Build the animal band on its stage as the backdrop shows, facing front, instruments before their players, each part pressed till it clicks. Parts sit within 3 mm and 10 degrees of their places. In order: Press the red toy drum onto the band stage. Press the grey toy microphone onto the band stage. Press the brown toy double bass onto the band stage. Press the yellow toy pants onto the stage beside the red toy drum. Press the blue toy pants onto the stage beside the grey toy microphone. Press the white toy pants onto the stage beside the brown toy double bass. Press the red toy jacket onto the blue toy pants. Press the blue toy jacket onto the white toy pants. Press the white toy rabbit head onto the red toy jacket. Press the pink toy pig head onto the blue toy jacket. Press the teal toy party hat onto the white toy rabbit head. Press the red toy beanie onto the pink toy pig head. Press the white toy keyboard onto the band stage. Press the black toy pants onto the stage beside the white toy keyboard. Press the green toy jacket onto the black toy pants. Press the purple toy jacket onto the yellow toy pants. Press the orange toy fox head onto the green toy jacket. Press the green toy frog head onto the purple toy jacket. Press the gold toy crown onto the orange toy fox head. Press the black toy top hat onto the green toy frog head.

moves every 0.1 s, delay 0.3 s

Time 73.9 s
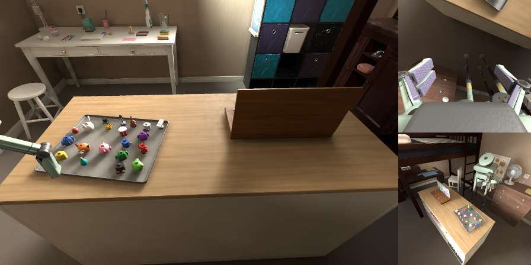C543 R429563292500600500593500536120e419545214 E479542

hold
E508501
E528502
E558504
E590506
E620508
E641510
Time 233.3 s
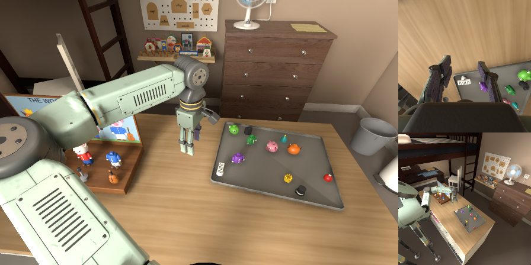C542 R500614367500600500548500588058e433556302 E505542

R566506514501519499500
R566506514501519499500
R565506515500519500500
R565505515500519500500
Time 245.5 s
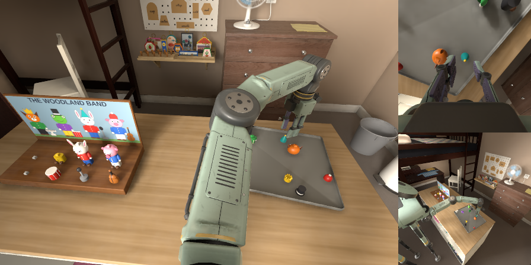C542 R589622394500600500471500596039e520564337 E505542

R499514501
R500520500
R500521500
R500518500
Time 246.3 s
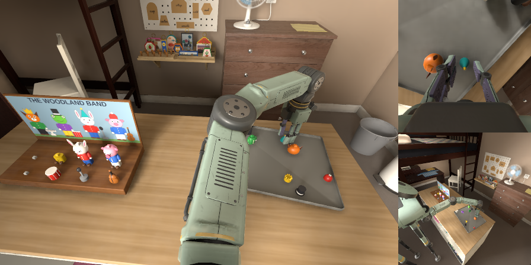C542 R589632395500600500471500596039e519568337 E505542

hold
hold
hold
R500498500
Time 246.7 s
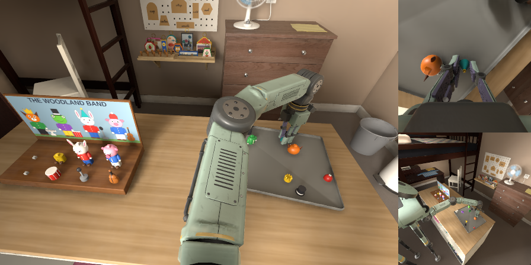C542 R589634395500600500471500596022e519569338 E505542

R500495500
R500487500
R500480500
R500475500
R500477500
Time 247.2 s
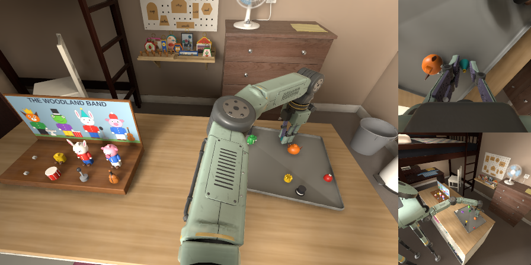C542 R589633395500600500471500596022e519569338 E505542

R501485500
hold
R500500500
hold
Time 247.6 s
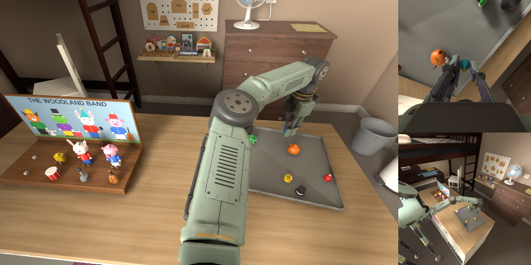C542 R589623395500600500471500596022e519564337 E505542

R498500500
R493498498
R485495496
R470492492500501500500
R457492489
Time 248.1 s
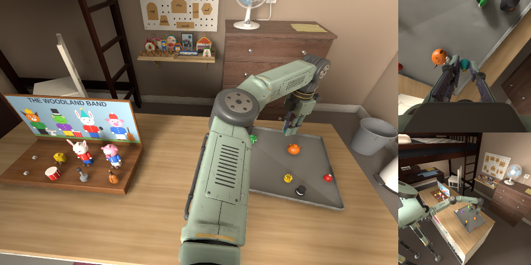C542 R589622395500600500471500596022e519563337 E505542

R445493486499501500500
R438494484499501500500
R435494483
R435495483499501500500
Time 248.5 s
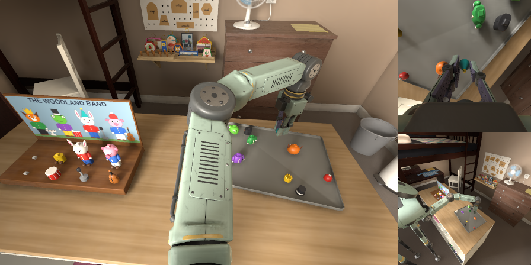C542 R577620391500600501472499596022e504560338 E505542

R434494483499502500500
R434494484
R435493484
R435493484499501501500
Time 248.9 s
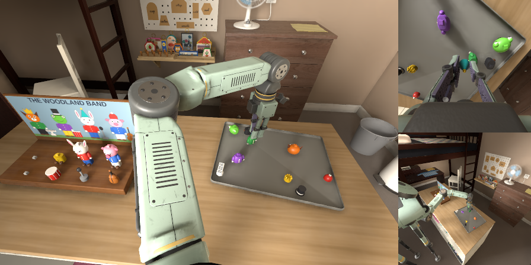C542 R550617385500600501473499596022e476555332 E505542

R435491484499502501500
R433490484
R433489484499501500500
R434488485499501500500
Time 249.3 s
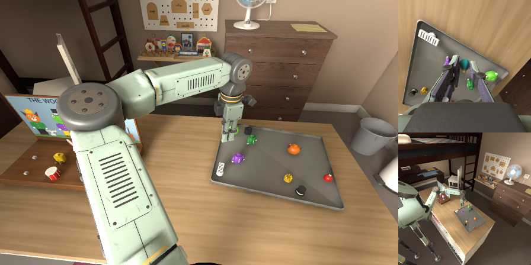C542 R522614378500600501475499597022e453552319 E505542

R433486485499501500500
R433485485499502500500
R433485485
R435484486500501501500
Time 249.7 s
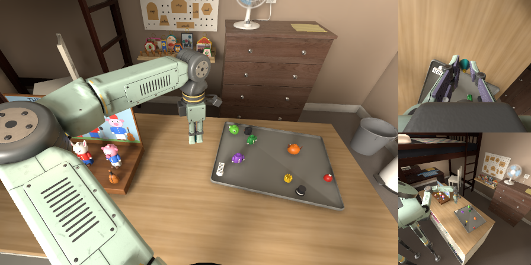C542 R494610371500600501477499597022e435551302 E505542

R434484487500501501500
R433484487
R434486488499501500500
R435487490
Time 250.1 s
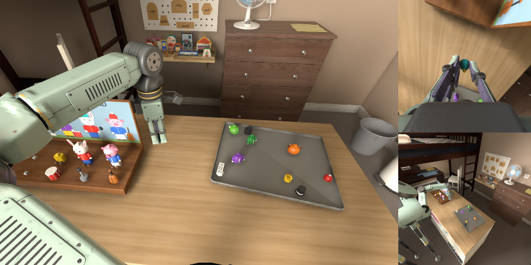C542 R466603365501600500479500598022e424550284 E505542

R435490491500501501500
R434493492500502501500
R438498496
R445503501500501501500
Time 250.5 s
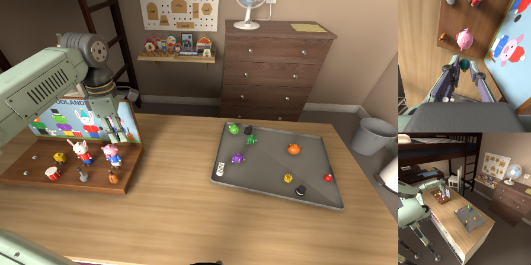C542 R437597360501600500481500598022e420551272 E505542

R461508507
R477512511
R491513509
R498512505
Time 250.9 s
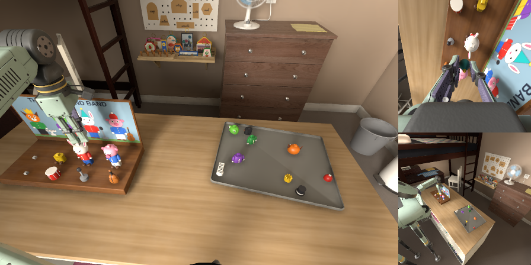C542 R411595357501600500483500598022e419553270 E505542

R500509501
R500507501
hold
R501501500500501500500
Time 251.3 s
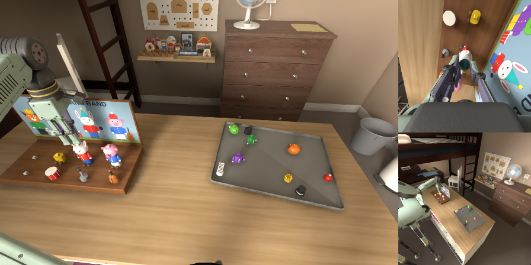C542 R404600360500600500483500599022e419556273 E505542

hold
hold
hold
R500501501
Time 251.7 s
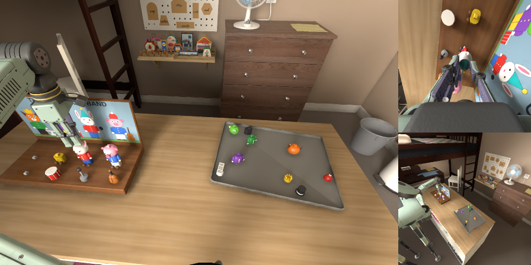C542 R405602361500600500483500599022e418557273 E505542

R500502501
R500503500
R500503500500501500500
R500503500500509500500
R501503500500518500500
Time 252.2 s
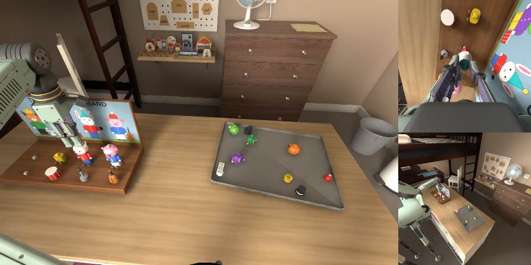C542 R405603361500600500484500599022e418557273 E505542

R500503500500523500500
R500503500500524500500
R500503500500524500500
R500503500500522500500
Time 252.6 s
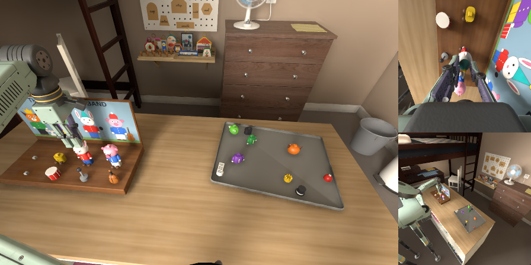C542 R405603361500600500501500600022e418558273 E505542

R500503500500514500500
hold
hold
R500500500
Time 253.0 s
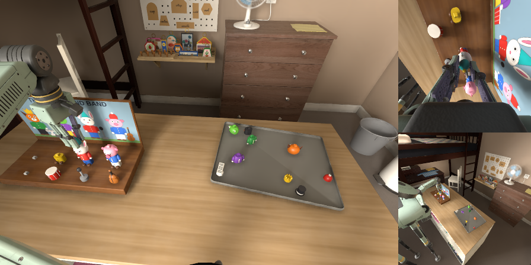C542 R405603361500600500533500594022e418559273 E505542

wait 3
R500500500500500500510
R500500500500500500507
hold
hold
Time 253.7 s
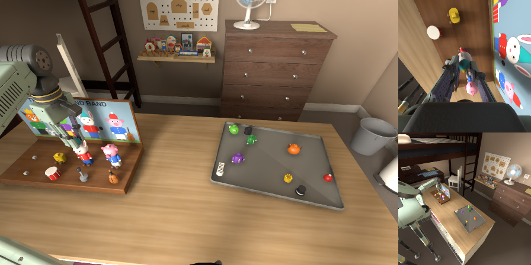C542 R405603361500600500534500594022e418559273 E505542

R500500500500499500500
R500500500500489500500
R500500500500475500496
R500500500500467500500
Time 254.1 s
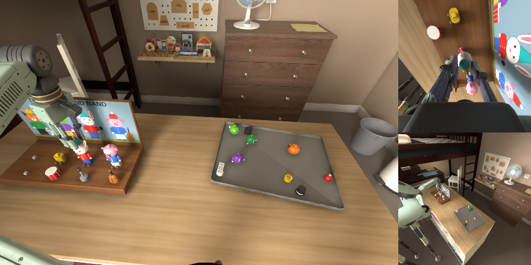C542 R405603361500600500534500594029e418559273 E505542

R500500500500466500492
R500500500500477500500
hold
R500499500500498500500
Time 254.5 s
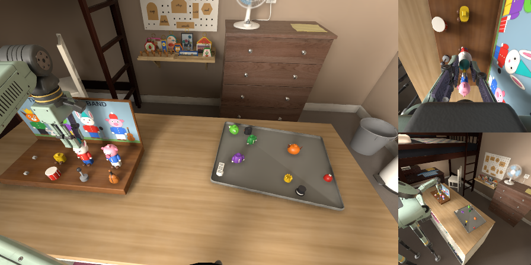C542 R405603361500600500504500600025e418558273 E505542

R500499500500500500495
hold
hold
R500501500
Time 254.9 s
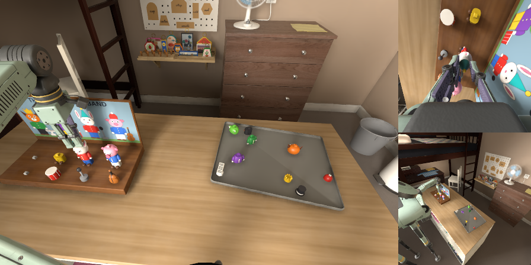C542 R405603361500600500483500599022e418557272 E505542

R500502500
R500503500500504500500
R500503500500512500500
R500504500500520500500
R500503500500523500500
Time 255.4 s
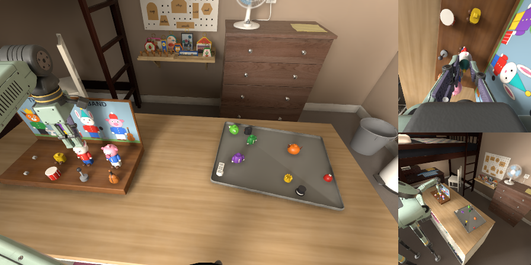C542 R405604361500600500483500599022e418558272 E505542

R500503500499524500500
R500503500499524500500
R500504500500521500500
R500504500500511500500
